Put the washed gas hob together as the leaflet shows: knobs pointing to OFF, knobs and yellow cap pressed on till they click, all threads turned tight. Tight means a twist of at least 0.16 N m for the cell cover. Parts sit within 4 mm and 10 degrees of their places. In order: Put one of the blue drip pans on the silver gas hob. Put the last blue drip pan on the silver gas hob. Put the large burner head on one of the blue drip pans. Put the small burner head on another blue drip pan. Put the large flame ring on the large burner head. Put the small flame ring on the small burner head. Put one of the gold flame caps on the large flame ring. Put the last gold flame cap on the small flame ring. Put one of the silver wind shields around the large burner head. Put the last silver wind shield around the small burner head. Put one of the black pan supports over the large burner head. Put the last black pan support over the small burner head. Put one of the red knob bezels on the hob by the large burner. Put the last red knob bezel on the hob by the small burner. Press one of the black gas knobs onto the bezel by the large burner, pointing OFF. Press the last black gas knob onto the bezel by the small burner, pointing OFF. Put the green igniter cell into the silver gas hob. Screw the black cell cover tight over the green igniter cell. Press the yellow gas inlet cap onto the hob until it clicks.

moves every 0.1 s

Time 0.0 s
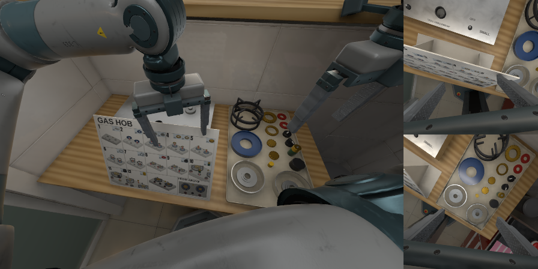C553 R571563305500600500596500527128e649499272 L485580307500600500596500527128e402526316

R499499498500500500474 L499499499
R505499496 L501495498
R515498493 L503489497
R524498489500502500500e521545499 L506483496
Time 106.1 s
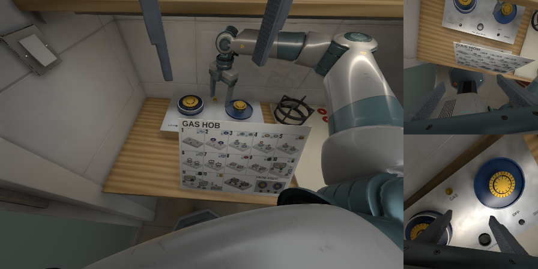C553 R526613386500600500565500424092e600543349 L506525298501600500596499527128e424479297

R568499475
R568500474
R568500472
R567500471e556501457
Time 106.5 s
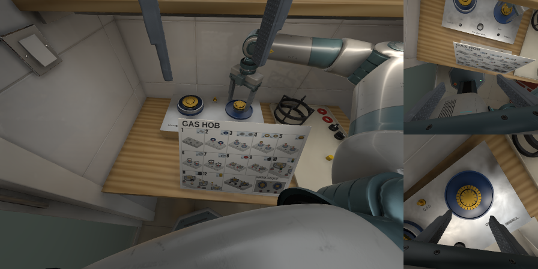C553 R548613378500600500565500424092e620544337 L506525298501600500596499527128e423479297

R566500470
R566501469
R565503467
R565506466
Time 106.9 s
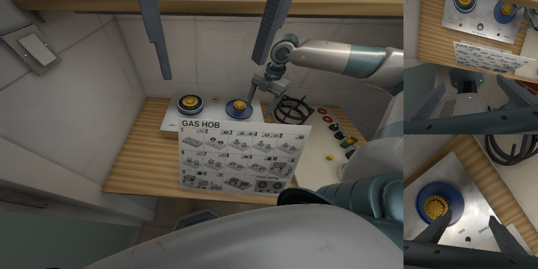C553 R570613368500600500565500424092e637545321 L506525298501600500596499527128e423479297

R564508465
R563509465
R562510464
R561511463
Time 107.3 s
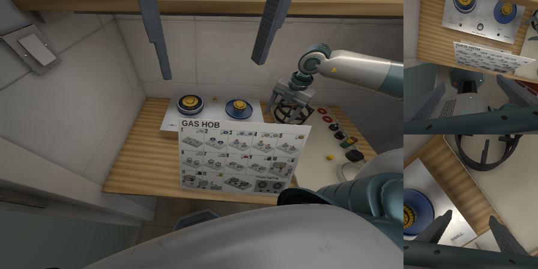C553 R590617357500600500565500424092e651548302 L506525299501600500596499527128e423479297

R561511461
R560511460
R560510459
R559511458
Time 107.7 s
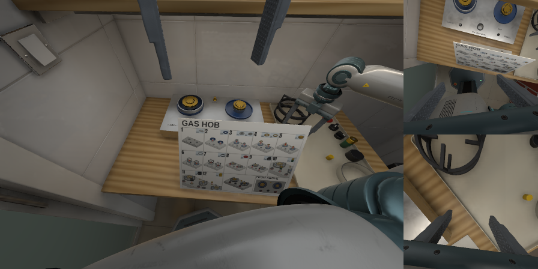C553 R610621345500600500565500424092e660551279 L505525299501600500596499527128e423479297

R558511457e513506431 Le502501502
R557511457e509506432
R556511456e505508433
R556511454
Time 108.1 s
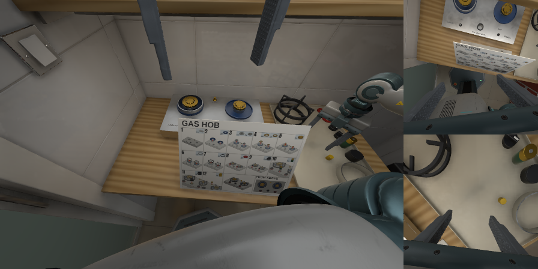C553 R628625331500600500565500424092e663553257 L505525299501600500596499527128e422479297

R555511453
R554511451e495504436
R552511450e492504439
R552511449e490502441
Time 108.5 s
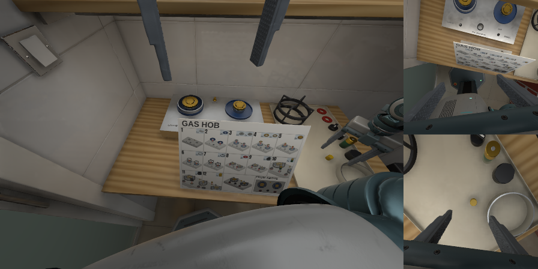C553 R646629316500600500565500424092e662555235 L505525299501600500596499527128e422480298

R549511449e488500445
R547511450e487500450
R540508455e487501456
R531506464
